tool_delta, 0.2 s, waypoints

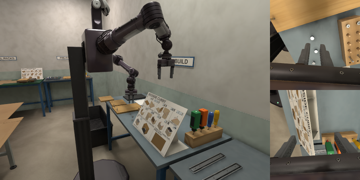R 210 145 944, 0 100 0, 91 0 41, 90. L -38 431 1250, 0 100 -1, 100 0 5, 22. Base. Camera 556, 0 24 97, 100 0 0

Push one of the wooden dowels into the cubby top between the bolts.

R501499499500500499500 L472594502500500468500 B500500500
